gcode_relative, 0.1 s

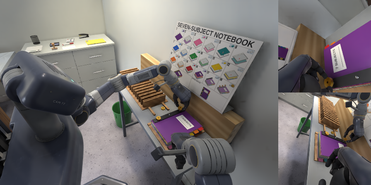R 368 -147 114, 0 0 -100, 46 89 0, 19, tips 17 24 106, 17 70 108, 6 44 74, -10 41 66, -21 39 60. L 593 69 80, 20 7 -98, -31 95 0, 10, tips 15 -28 124, 16 -63 125, 7 -44 70, -10 -41 62, -21 -39 57. Base. Camera 133 -320 594, 37 71 -60, 88 -47 -1

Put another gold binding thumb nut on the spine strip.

T1 G91 G1 X0.0 Y0.0 Z0.0 A0.0 B0.0 C0.0 S18.4
T2 G91 G1 X0.0 Y0.0 Z-3.9 A0.0 B0.0 C0.0 S0.0
